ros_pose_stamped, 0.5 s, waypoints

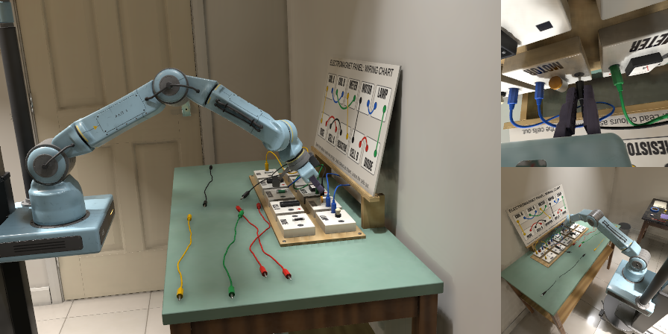R 813 -101 869, 57 -2 -82, 4 100 1, 11. Base. Camera 468 -1476 1304, 10 96 -25, 99 -12 -6
pose: {position: {x: 0.8132, y: -0.1007, z: 0.8687}, orientation: {x: 0.021, y: 0.955, z: -0.003, w: 0.296}}
gripper: {position: 0.0106}
base: {forward: 0.0000, left: 0.0000, turn_left: 0.000}

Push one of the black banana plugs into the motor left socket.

pose: {position: {x: 0.8130, y: -0.1008, z: 0.8537}, orientation: {x: 0.021, y: 0.955, z: -0.002, w: 0.296}}
gripper: {position: 0.0000}
base: {forward: 0.0001, left: 0.0000, turn_left: 0.000}
